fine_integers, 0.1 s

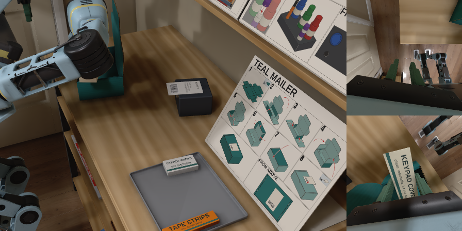R 435 -100 955, 1 2 -100, -87 49 0, 55. L 327 341 982, 1 0 -100, -25 -97 0, 30. Base. Camera 108 -1347 1667, 37 72 -59, 89 -45 0
43530,-9962,95532,-15829,26926,126,5465,32749,34095,98240,31122,-4017,89,3012,0,0,0

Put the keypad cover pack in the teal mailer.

44505,-4951,95133,-17260,26126,67,4932,32760,34102,98242,31110,-4014,96,3012,-11,0,0
